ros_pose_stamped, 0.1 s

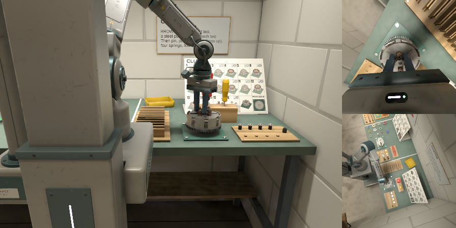R 319 -307 886, 0 0 -100, 70 71 0, 26. Base. Camera -573 -177 1155, 95 -2 -31, -1 -100 1
pose: {position: {x: 0.3191, y: -0.3065, z: 0.8861}, orientation: {x: 0.379, y: 0.925, z: 0.000, w: 0.002}}
gripper: {position: 0.0264}
base: {forward: 0.0000, left: 0.0000, turn_left: 0.000}

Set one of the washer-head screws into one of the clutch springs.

pose: {position: {x: 0.3192, y: -0.3066, z: 0.8990}, orientation: {x: 0.379, y: 0.926, z: -0.001, w: 0.001}}
